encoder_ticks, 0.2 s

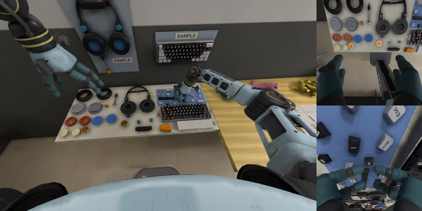R joints 66 37 -76 71 -89 74 25, 552 -161 15, -3 36 -93, -100 -7 0, 16, tips 19 -16 109, 19 16 109, -19 16 109, -19 -16 109. L joints 122 61 -95 114 -66 104 -35, 396 240 302, 0 0 -100, 0 -100 0, 112, tips 19 66 131, 19 -66 131, -19 -66 131, -19 66 131. Torso joints 719. Camera 126 -5 558, 57 -4 -82, -8 -100 0
2795,2471,1189,2859,1036,2885,2330,16,19,-16,109,19,16,109,-19,16,109,-19,-16,109,3436,2747,964,3346,1292,3235,1650,112,19,66,131,19,-66,131,-19,-66,131,-19,66,131,719

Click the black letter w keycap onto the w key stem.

2788,2465,1186,2849,1033,2877,2324,17,19,-17,109,19,16,109,-19,16,109,-19,-16,109,3436,2747,963,3346,1292,3235,1650,112,19,66,131,19,-66,131,-19,-66,131,-19,66,131,719
